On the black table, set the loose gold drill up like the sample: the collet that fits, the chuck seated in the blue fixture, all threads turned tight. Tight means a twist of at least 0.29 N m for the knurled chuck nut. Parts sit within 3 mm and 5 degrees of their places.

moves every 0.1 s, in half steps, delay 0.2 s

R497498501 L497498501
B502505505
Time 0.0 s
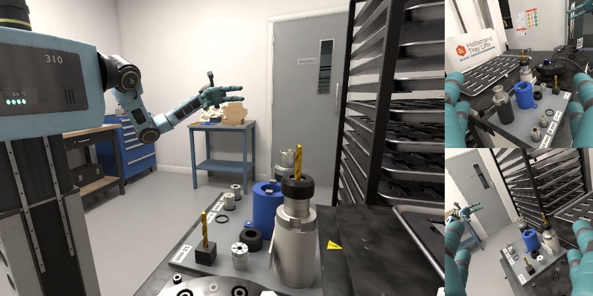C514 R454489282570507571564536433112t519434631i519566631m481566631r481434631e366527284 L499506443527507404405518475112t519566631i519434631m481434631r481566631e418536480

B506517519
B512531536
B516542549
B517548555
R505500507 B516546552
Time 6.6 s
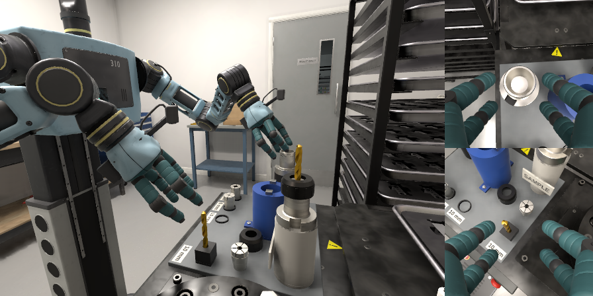C514 R481543334557580519531500405049t519467631i519533631m481533631r481467631e382527300 L536540392553581476459500409049t519532631i519467631m481467631r481532631e485525472

hold
hold
hold
Lt500495500i500505500m500505500r500495500
hold
Lt500495500i500505500m500505500r500495500
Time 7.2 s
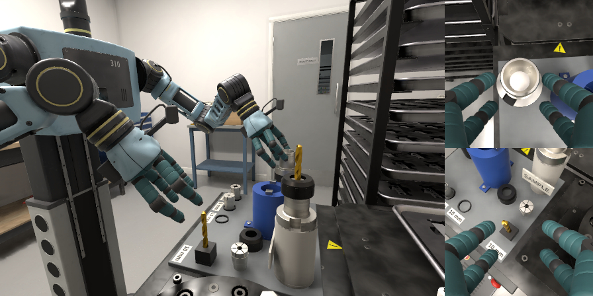C514 R481543334557580519531500405049t519467631i519533631m481533631r481467631e382527300 L536544392553581476459500409049t519532631i519467631m481467631r481532631e483527473

Lt500495500i500506500m500506500r500494500
Lt500499500i500506500m500506500r500494500
Li500506500m500506500r500494500
Li500501500m500506500r500494500
Lm500506500r500494500
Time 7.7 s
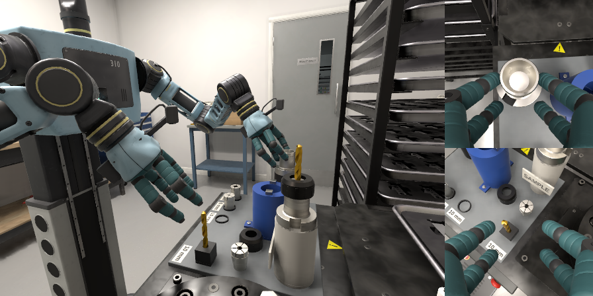C514 R481543334557580519531501405049t519467631i519533631m481533631r481467631e382527300 L536544392553581476459500409037t519527632i519474631m481474631r481526631e483527473

Lm500506500r500494500
Lm500506500r500494500
Lm500506500r500494500
Lm500506500r500494500
Lm500506500r500494500
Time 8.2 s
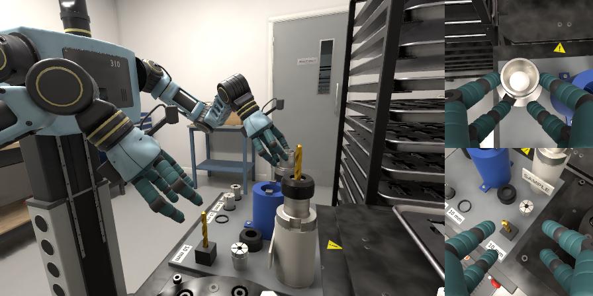C514 R481543334557580519531500405049t519467631i519533631m481533631r481467631e382527300 L536544392553581476459500409038t519528631i519474632m481484631r481516631e483527473

Lm500506500r500494500
Lm500506500r500494500
Li500503499m500502499r500498499
Lt500488497i500518494m500514492r500486492
Lt500481494i500528489m500523486r500477486
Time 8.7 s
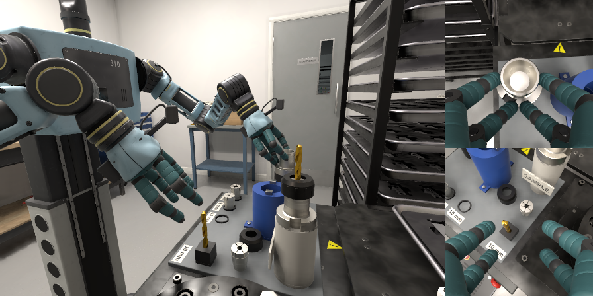C514 R481543334557580519531500405049t519467631i519533631m481533631r481467631e382527300 L536544392553581476459500409038t519528631i519474632m481491631r481509631e483527473

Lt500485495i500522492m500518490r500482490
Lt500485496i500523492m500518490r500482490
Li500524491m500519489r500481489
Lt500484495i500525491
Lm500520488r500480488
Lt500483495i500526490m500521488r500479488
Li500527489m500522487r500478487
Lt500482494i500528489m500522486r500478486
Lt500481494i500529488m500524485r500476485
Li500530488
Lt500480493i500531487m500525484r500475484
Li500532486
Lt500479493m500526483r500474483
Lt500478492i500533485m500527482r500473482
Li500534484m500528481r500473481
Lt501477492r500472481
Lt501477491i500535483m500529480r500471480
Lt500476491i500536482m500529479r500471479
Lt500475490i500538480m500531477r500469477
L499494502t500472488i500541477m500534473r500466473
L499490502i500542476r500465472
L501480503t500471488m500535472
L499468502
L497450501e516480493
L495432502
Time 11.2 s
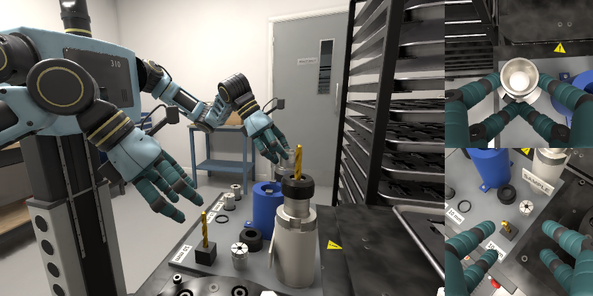C514 R481544334557580519531501405049t519467631i519533631m481533631r481467631e382527300 L536544392553581476459500409032t518525630i519476631m481495630r481505630e483527473

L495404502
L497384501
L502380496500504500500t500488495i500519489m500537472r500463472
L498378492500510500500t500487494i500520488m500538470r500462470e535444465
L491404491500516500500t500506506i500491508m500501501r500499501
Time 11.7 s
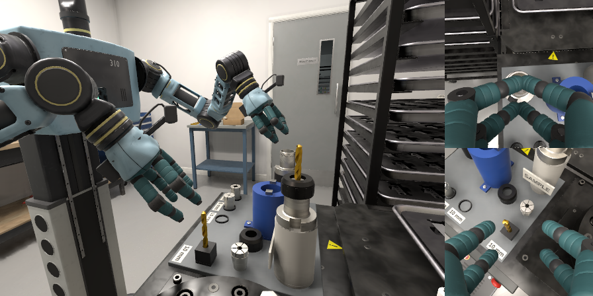C514 R481543334557580519531500405049t519467631i519533631m481533631r481467631e382527300 L536527392554581475459500409000t518508625i519498623m481495630r481505630e487522470

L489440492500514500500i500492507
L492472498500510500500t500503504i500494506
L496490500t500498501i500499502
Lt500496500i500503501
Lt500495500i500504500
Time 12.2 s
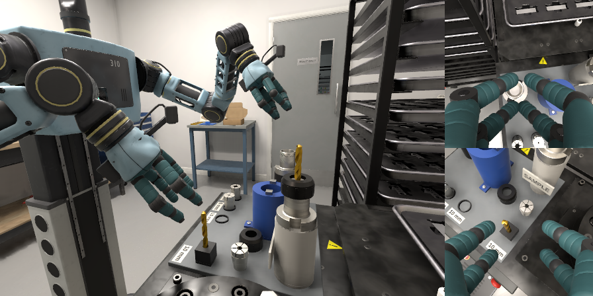C514 R481543334557580519531500405049t519467631i519533631m481533631r481467631e382527300 L535513390551581472452500412005t518513631i519491631m481493632r481507632e492514465

Lt500504500i500493500m500492499r500508499
Lt500517500i500480500m500480499r500520499
L498500504500498500500t500523500i500475500m500475500r500525500
Lm500481500r500519500
L499502502500500500500
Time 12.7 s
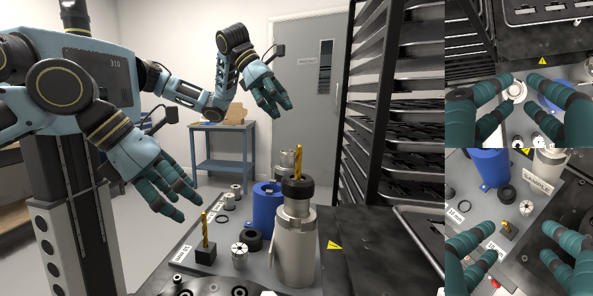C514 R481543334557580519531500405049t519467631i519533631m481533631r481467631e382527300 L535513390551581471451500413021t518520631i519482631m481482631r481518631e492514465

L498516504500498500500
L500534504500496500500i500498500
L501560507500492500500
L501578510500490500500
L503578511500488500500
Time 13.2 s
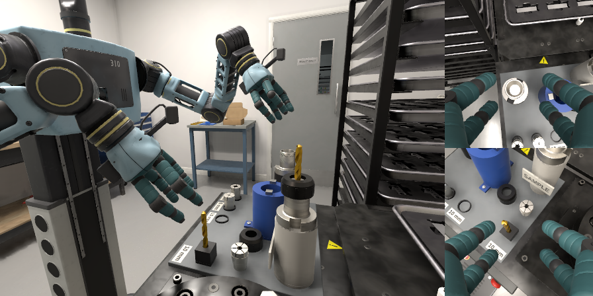C514 R481543334557580519531501405049t519467631i519533631m481533631r481467631e382527300 L535516390552581472453500412048t518533631i519468631m481468631r481532631e491515466

L501566510500490500500
L499542506
hold
hold
hold
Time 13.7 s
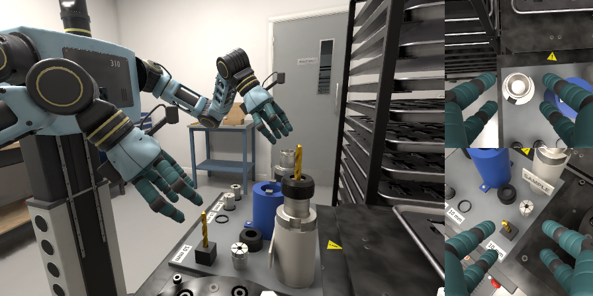C514 R481543334557580519531500405049t519467631i519533631m481533631r481467631e382527300 L536529392553581476458500409049t518533631i519468631m481467631r481533631e488521469

hold
L502500501503498504500t500495500i500504500m500504500r500496500
L504500500506498510500t500492499i500512498m500512498r500488498
L507502499509500521500t500496500i500504500m500504500r500496500
L509504496513500530500t500491498i500514497m500514497r500486497
L511504497517500536500t500501500i500497500m500497500r500503500
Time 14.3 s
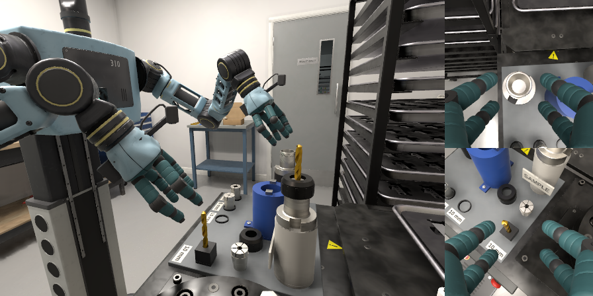C514 R481543334557580519531500405049t519467631i519533631m481533631r481467631e382527300 L536530392552582477459500409041t518528631i519472631m481471631r481529631e488521468

L512506495519500540500i500496501
L512506495520500543500e523450442
L512508495521500546500m500497501r500503501e524440445
L512506495521500546500e524428445
L512508495520500543500
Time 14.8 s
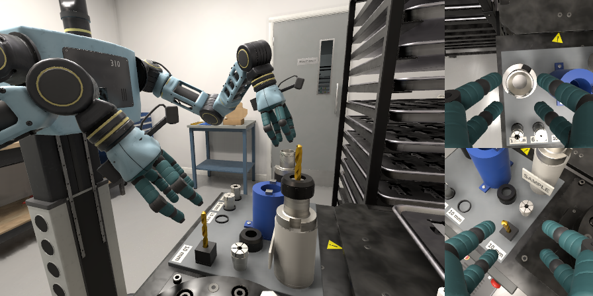C514 R481543334557580519531500405049t519467631i519533631m481533631r481467631e382527300 L538531391531594487459500409037t518527631i519474631m481473630r481527630e491515459

L510524499516500534500
L505544498511500526500
L502552501
L501546503
L499530502
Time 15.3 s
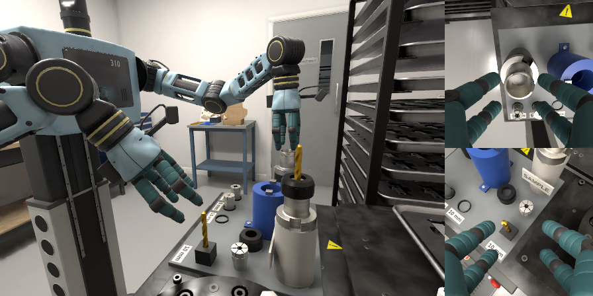C514 R481543334557580519531500405049t519467631i519533631m481533631r481467631e382527300 L540536390504600499459501409039t518527631i519473631m481472631r481528631e494505448

L498516504500500500500
hold
hold
hold
hold
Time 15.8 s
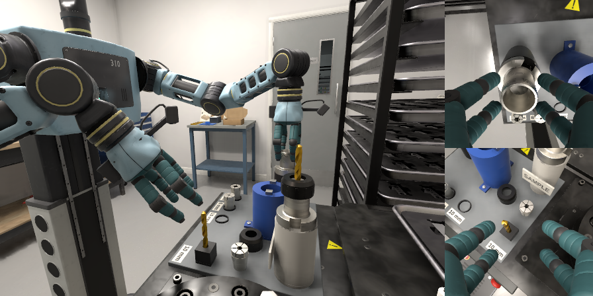C514 R481543334557580519531500405049t519467631i519533631m481533631r481467631e382527300 L541542390500600500459500409039t518527631i519473631m481472631r481528631e493506447

Lt500496501i500505500m500505500r500495500
hold
Lt500495500i500505500m500505500r500495500
Lt500494500i500506500m500505500r500495500
Lt500494500i500505500m500505500r500495500
Lt500495500i500505500m500505500r500495500
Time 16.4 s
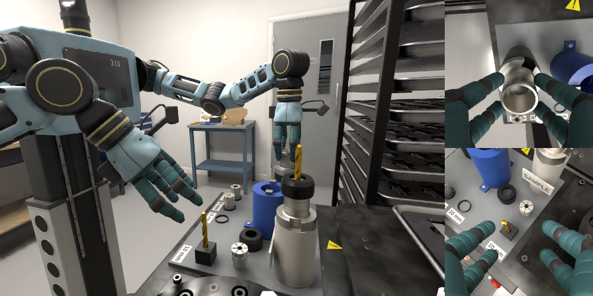C514 R481543334557580519531501405049t519467631i519533631m481533631r481467631e382527300 L541542390500600500459500409029t518523631i519477631m481477631r481523631e493506447

Lt500500499i500506500m500505500r500495500
Li500501500m500505500r500495500
Lt500493498i500508497m500508497r500492497
Lt500482493i500523489m500522490r500477489
Lt500477490i500531483m500529484r500469483
Lt500479491
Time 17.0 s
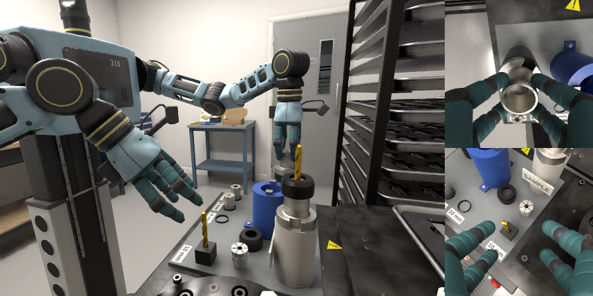C514 R481543334557580519531501405049t519467631i519533631m481533631r481467631e382527300 L541542390500600500459501409022t518520631i519482632m481483632r481518632e493506447

Lt500481492r500472485
hold
Li500530484
hold
L498496504
hold
L498494504
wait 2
Lt499480491i500533481m500531482r500468481
Lt499477489i501536477m501534479r501465478
Lt499475487i501539473m501537475r501462474
hold
Lt498475487m501536475r501462474
Lm501536475
L496488503
L496480503
L496470503498502499500
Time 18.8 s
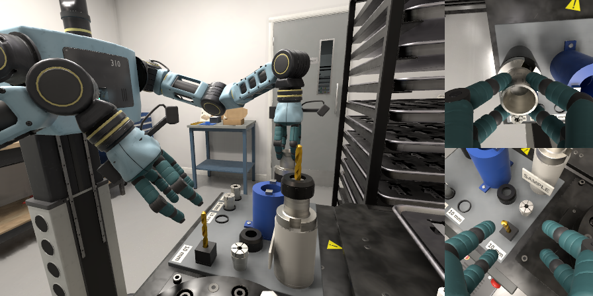C514 R481543334557580519531501405049t519467631i519533631m481533631r481467631e382527300 L541542390500600500459500409014t520515630i519485630m481486630r481515630e493507447

L496454503
L496436503
L496408503e515444494
L496384503e520416497
L496368500500502500500i501539473m501536475r501462473e520392497
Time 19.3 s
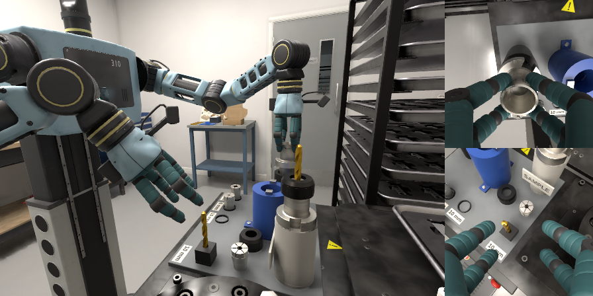C514 R481543334557580519531501405049t519467631i519533631m481533631r481467631e382527300 L541535390500600500458500409014t520515630i519485630m481486630r481515630e494505447

L491362495500508500500i501539473m501536475r501462473e512384495
Re504502502 L486380488500518500500i501539473m501536475r501462473e505392487
L479418477500532500500i501539473m501536475r501462474e498414483
L474456468499542502500i501539473m501537475r501462474e493442480
L472480464499548502500i501539473m501537475r501462474e492462477
